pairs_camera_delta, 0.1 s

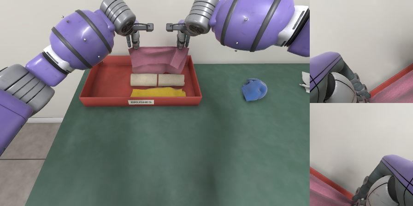R 108 -245 571, 0 40 92, 0 -92 40, 0, tips 15 39 124, 22 49 125, 4 47 125, -12 47 121. L -80 -244 570, 0 40 91, 0 91 -40, 0, tips 15 -40 125, 22 -50 125, 6 -49 125, -13 -47 122. Base. Head 0 54. Camera 550, 0 -59 -81

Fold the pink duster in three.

R: position x=+0 y=+19 z=-6 rotation rx=-2.0 ry=+0.0 rz=+0.0 thumb thumb_x=+6 thumb_y=+38 thumb_z=-21 index index_x=-3 index_y=-22 index_z=-12 middle middle_x=+2 middle_y=-12 middle_z=-7 ring ring_x=+0 ring_y=+0 ring_z=+0 | L: position x=-1 y=+19 z=-6 rotation rx=-2.0 ry=+0.0 rz=+0.0 thumb thumb_x=+5 thumb_y=-39 thumb_z=-22 index index_x=-4 index_y=+24 index_z=-13 middle middle_x=-1 middle_y=+12 middle_z=-7 ring ring_x=+0 ring_y=+0 ring_z=+0 | base forward=+0 left=+0 turn_left=+0.0 | head pan=-0.1 tilt=+0.0
